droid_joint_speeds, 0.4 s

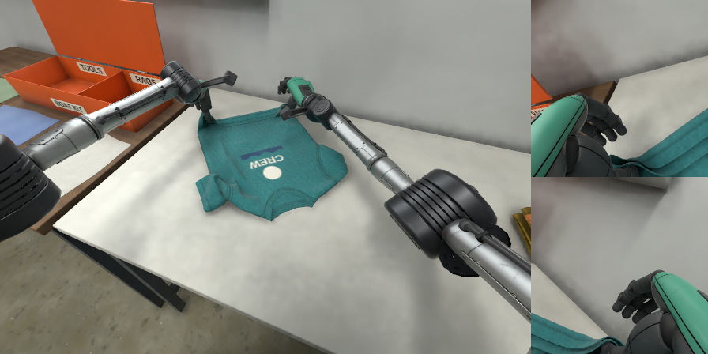R joints 71 10 -41 35 87 -6 -42, 846 -114 51, 64 28 -71, 71 13 69, 38, tips 15 20 124, 21 73 125, 4 74 125, -12 73 122, -28 75 109. L joints 88 18 -78 51 39 -48 58, 793 122 46, 25 -7 -97, -96 -16 -24, 38, tips 15 -20 125, 21 -73 126, 4 -73 125, -13 -74 122, -28 -76 109. Torso joints 182. Base. Head -4 36. Camera 175 -6 424, 67 -6 -74, -7 -100 1

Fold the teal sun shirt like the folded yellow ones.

[-0.18, -0.02, 0.40, 0.38, -1.76, -0.22, 1.40, 0.60, 0.000, 0.000, 0.000, 0.000, 0.000, 0.000, 0.000, 0.000, 0.000, 0.000, 0.000, 0.000, 0.000, 0.000, 0.000, 0.05, 0.05, 0.04, 0.04, 0.16, 0.02, -0.23, 0.60, 0.000, 0.000, 0.000, 0.000, 0.000, 0.000, 0.000, 0.000, 0.000, 0.000, 0.000, 0.000, 0.000, 0.000, 0.000, 0.001, 0.000, 0.000, 0.000, 0.00, 0.00]
